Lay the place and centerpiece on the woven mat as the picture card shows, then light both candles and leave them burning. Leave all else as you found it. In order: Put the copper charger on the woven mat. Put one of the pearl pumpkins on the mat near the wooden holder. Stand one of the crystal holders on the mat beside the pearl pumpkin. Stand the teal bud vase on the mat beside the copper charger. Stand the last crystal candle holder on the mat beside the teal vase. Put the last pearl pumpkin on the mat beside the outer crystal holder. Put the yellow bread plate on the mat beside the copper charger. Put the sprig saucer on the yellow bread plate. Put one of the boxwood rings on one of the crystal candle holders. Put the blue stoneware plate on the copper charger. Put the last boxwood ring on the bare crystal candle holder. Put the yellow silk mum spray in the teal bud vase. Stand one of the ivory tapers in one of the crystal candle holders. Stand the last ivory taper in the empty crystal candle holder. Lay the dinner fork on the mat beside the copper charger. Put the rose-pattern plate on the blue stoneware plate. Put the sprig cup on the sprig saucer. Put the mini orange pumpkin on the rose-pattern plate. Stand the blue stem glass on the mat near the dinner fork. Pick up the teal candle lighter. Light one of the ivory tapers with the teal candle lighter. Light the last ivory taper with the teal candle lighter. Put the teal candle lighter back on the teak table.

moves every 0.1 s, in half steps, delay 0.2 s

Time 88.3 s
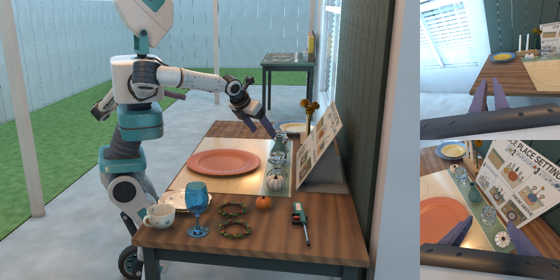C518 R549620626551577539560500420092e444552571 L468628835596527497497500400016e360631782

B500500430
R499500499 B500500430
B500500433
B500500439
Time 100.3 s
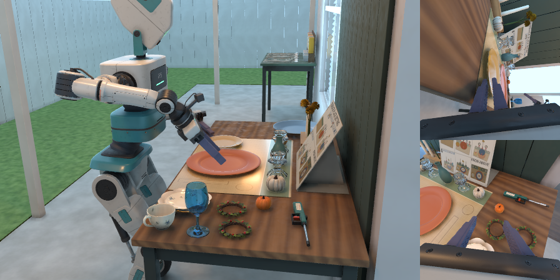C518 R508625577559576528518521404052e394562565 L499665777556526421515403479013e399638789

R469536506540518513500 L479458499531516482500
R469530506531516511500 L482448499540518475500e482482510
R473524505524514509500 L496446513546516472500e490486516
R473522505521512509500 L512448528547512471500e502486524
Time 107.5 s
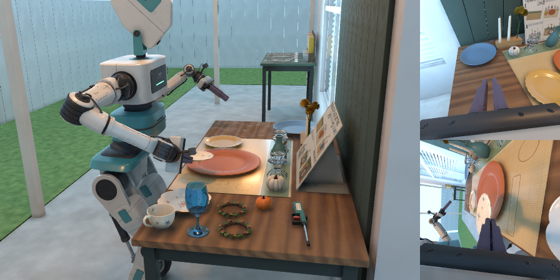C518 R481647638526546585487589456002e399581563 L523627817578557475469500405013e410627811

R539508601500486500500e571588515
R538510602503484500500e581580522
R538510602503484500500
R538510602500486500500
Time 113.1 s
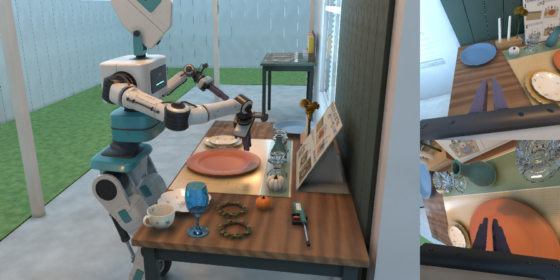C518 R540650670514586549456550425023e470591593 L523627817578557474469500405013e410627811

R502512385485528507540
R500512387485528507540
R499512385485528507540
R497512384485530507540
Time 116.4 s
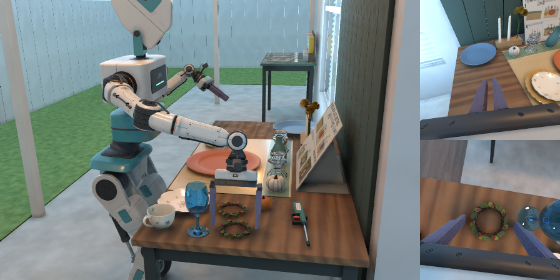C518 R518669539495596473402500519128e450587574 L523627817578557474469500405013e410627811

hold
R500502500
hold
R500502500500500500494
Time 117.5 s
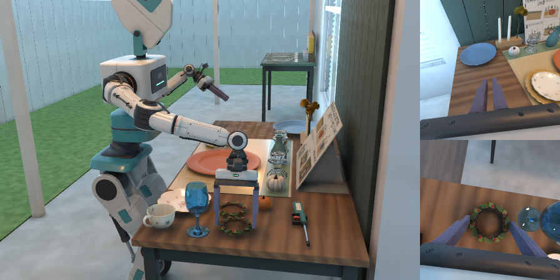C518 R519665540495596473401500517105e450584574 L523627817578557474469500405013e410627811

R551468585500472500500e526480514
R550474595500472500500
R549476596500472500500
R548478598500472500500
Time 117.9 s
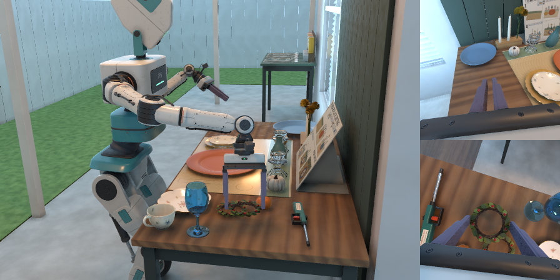C518 R529657556501596472400500498105e455580577 L523627817578557475469500405013e410627811

R546478597500474500500
R546476597501474501500
R548476598501474501500
R548478598501472499500
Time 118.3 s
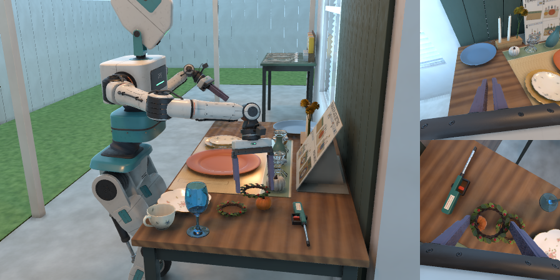C518 R539652578506596472402500478105e463579583 L523627817578557475469500405013e410627811

R546478597501472499500
R546478597500472500500
R546478599500472500500
R545480601501470499500
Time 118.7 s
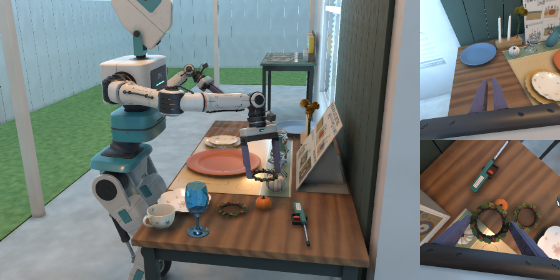C518 R549647599512596475409500458105e472577593 L523627817578557475469500405013e410627811

R543480599501466499500
R539482598500464500500
R536486598500464500500
R533488593500464497500
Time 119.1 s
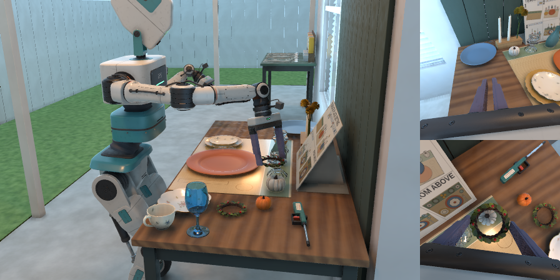C518 R559643621517596479422500437105e480576606 L523627817578557475469500405013e410627811

R530486584500466497500
R524488565500474500500
R517494543500484500500
R509498520501492499500
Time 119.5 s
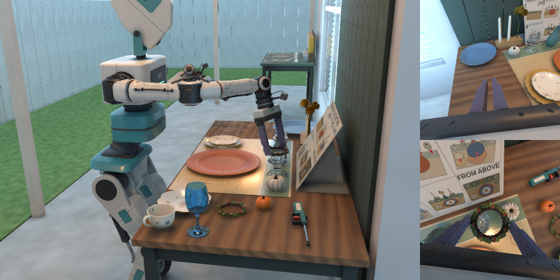C518 R565640641523596483441500419105e484575618 L523627817578557475469500405013e410627811

R503498506
hold
R500500500
R500502500
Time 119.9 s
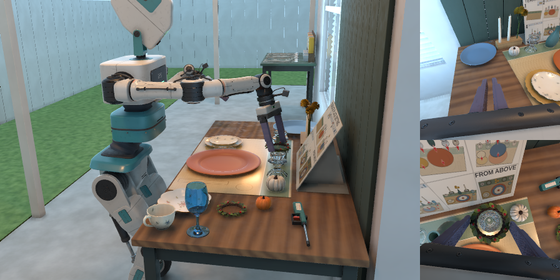C518 R567639645524596485446501416105e485575619 L523627817578557475469500405013e410627811

R499514499
R499526499
R501534499
R500536500
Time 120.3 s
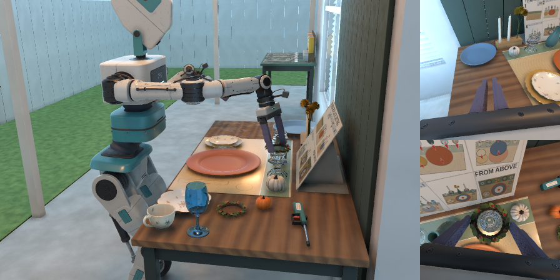C518 R567642645524596485445501416105e485576619 L523627817578557474469500405013e410627811

R500534500
R500530500
R500524500
R500516500500500500523
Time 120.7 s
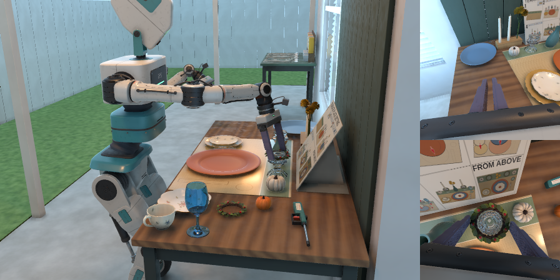C518 R567649645524596485445500416105e485579619 L523627817578557474469500405013e410627811

R500508500
hold
hold
hold
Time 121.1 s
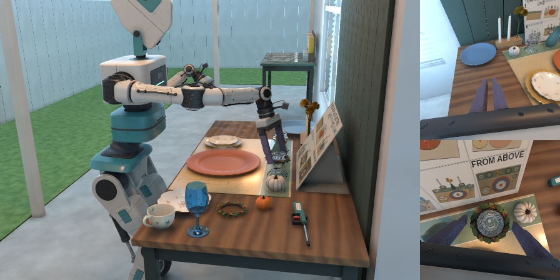C518 R567652645524596485445500416128e485581620 L523627817578557474469500405013e410627811

hold
R494482503
R489462503 L500502500499498499507
R486456492499494499500 L504506504490496502500
R481462474499488499500 L509512508478492506500
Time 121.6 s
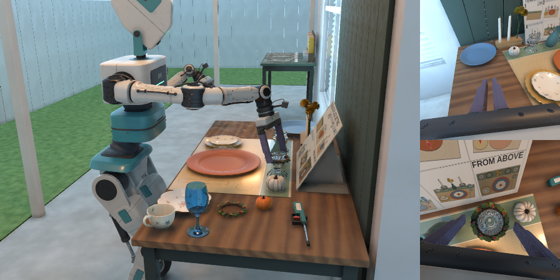C518 R566648645524596485445500416128e484579618 L523627817578557475470499405013e410628810

R478476445498482496500 L522516512465486511500
R474486423498476493500e454486403 L534520513455480512500e514500508
R467490410498472493500 L546524510454478514500e538502509
R463488409498472493500 L555524509454476514500
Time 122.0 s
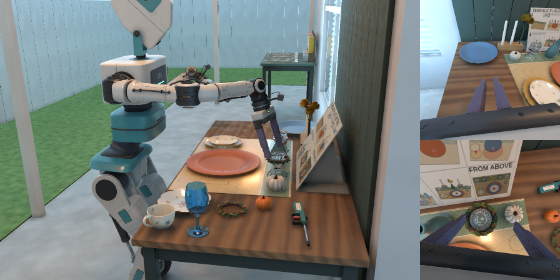C518 R561642634529595487457501410128e478575602 L527631819577555468480474406020e414627812

R463486409498474493500 L560520507454474514500
R461486410498478493500 L558518506458474512500
R458484410497480492500 L550514503469480509500
R457484412497480492500 L538510501479486508500
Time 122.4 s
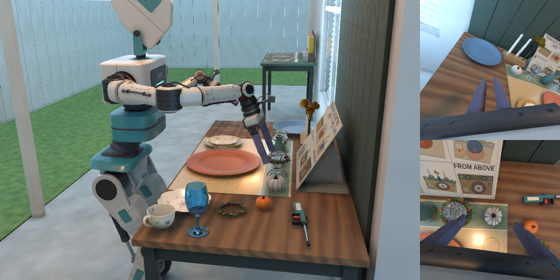C518 R553639614537592492476502403128e462575582 L540635821578551464500442419020e424628814

R455484411498480493500 L538510501479484508500
R454484412498482493500 L548518499472480509500
R454482415498482493500 L564528497465476511500
R453482416497482492500 L575538497459470511500
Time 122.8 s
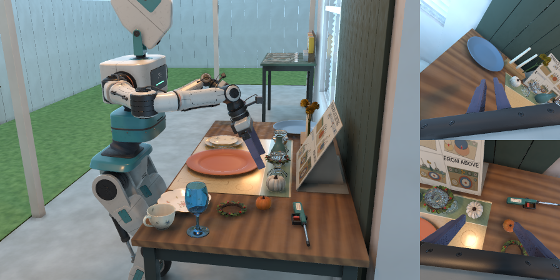C518 R543635594544590497491501400128e443575569 L549639821580549464514427433020e431628815

R451482421498484493500 L580552494458466512500
R453480430500488494500 L580562491458466512500
R461482454498492496500 L573566490462468511500
R471486475500496497500 L562566490469472509500e546528461
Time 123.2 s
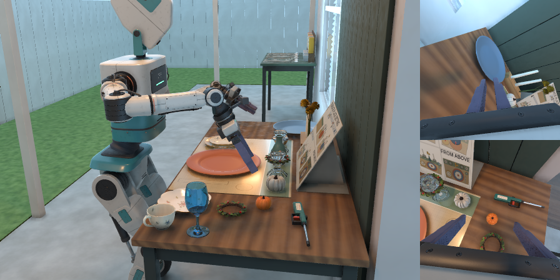C518 R533631577550587502503500400128e425576563 L567649819583545468534413464020e442631812

R484494490 L545552490479478505500e536524465
R496498496 L530536492486486503500
L513518498
L503506500
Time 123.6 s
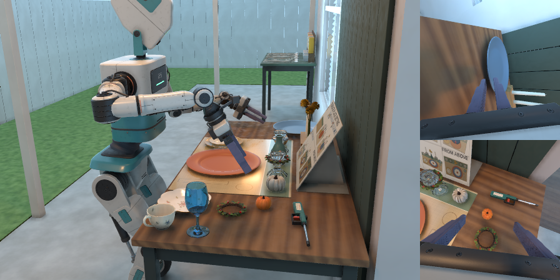C518 R529629574551586503505500400128e420576563 L577660818586544473542410487020e450635805

hold
hold
L515508495500498500500
L531516494
L537518491
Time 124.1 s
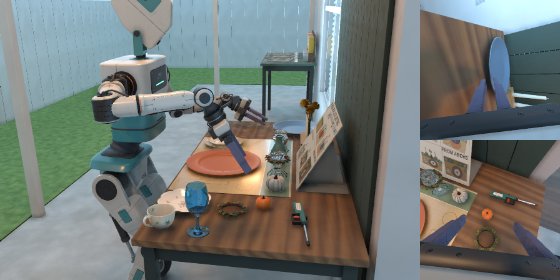C518 R529629574551586502505500400128e420576563 L578661818586544474542410487020e452635805

L535516489
L530512492
L524508495
L518504495
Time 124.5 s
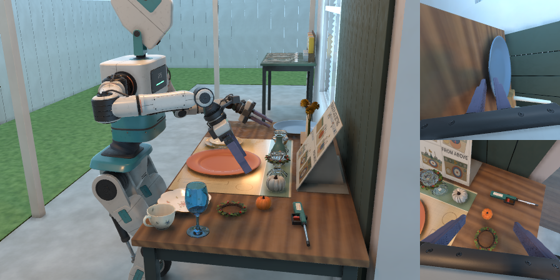C518 R529629574551586502504500400128e420576563 L586665815586544474542410488020e459634802

L517504494
L518504495
L518506495
L515504495
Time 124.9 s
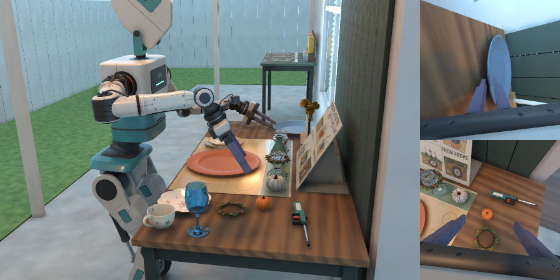C518 R529629574551586502504500400128e420576563 L590666814586544474542410488020e464633801

L513502495500500500480
L510502498
L507502498
hold
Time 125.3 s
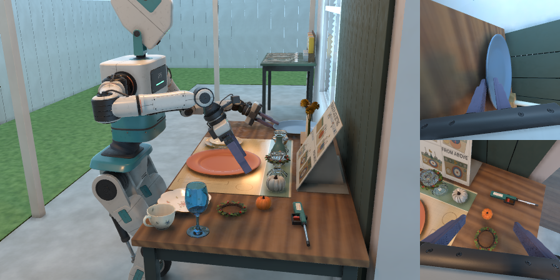C518 R529629574551586502504500400128e420576563 L593667813586544474542410488020e466633800

hold
hold
hold
hold
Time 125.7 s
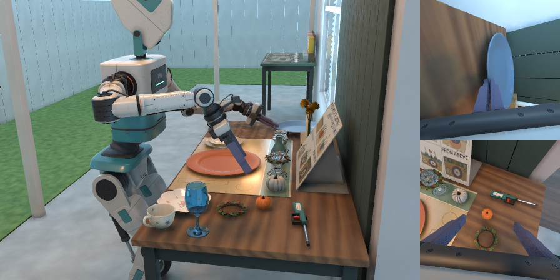C518 R529629574551586502504500400128e420576563 L594668813585545474543411487004e467632800

hold
hold
hold
L500492500
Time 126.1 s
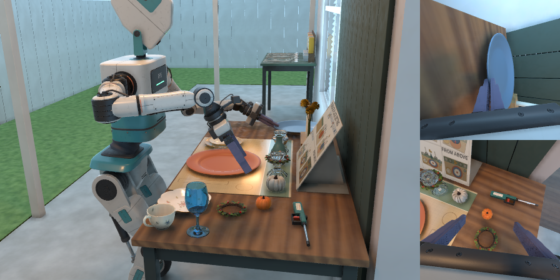C518 R529629574551586502504500400128e420576563 L594668813585546474544411487004e468632800

L500490500
hold
hold
L500472500500500500500
L496452499502500504500
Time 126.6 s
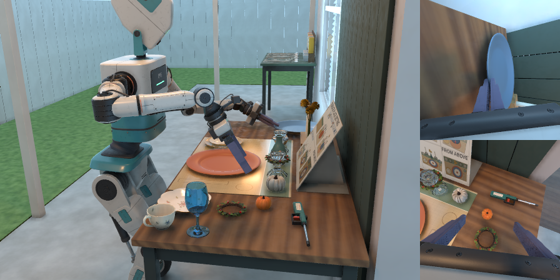C518 R529629574551586502504500400128e420576563 L594667813585546475544411487004e467632801

L487438493503506503500
L473434482500514500500e482494519
L454426473497520497500
R499500499 L437424465497526494500
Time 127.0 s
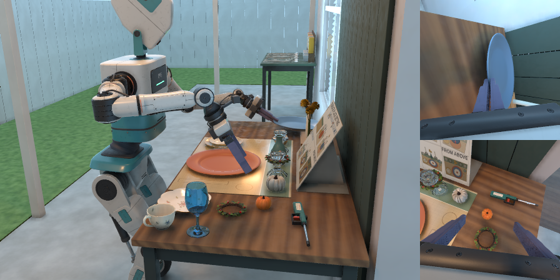C518 R529629574551586502504500400128e420576563 L591657812580553472550415482004e466628806

L427426455498530493500
L424428449497532494500
L422438440497534494500
L422450428497534494500
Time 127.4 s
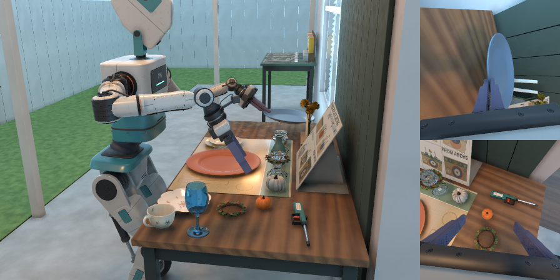C518 R529629574551586502505500400128e420576563 L575642803572553455545415472004e457625813

L422466417494534494500e467516497
L423476413494532494500e471522489
L427486408496532496500
L429492407496532496500
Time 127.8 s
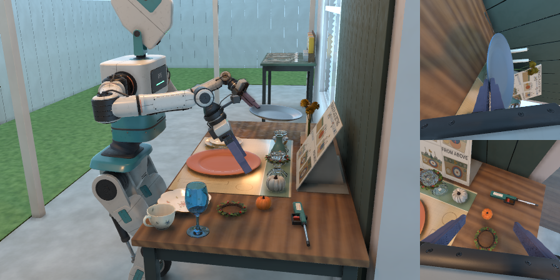C518 R529629574551586502504500400128e420576563 L559635786558553438536415461004e451626814

L427496406493532496500
L429496407493530496500
L430494408494530497500e487522482
L429496407494532497500
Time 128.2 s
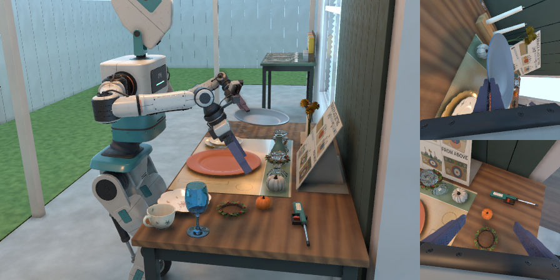C518 R529629574551586502504500400128e420576563 L543634765542553426526415454004e446629813

L431500407493532499500
L434506407493532499500
L441514405493532499500
L448526404493532499500e511526469
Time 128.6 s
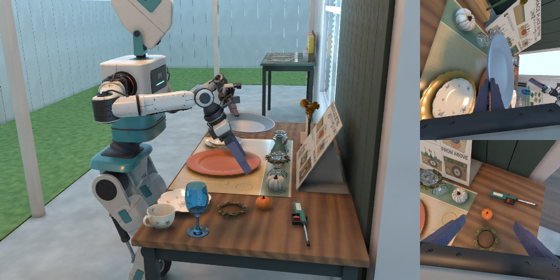C518 R529629574551586502504500400128e420576563 L528635745522553419514415449004e446631811

L458536405493530499500
L467546410493528499500
L477552417493526499500
L484554424493524499500
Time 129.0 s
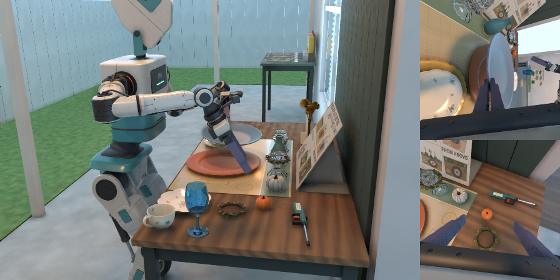C518 R529629574551586502504500400128e420576563 L519644724503553415502415447004e451635805

L490542441493516502500
L495528462493510502500
L498512482
hold
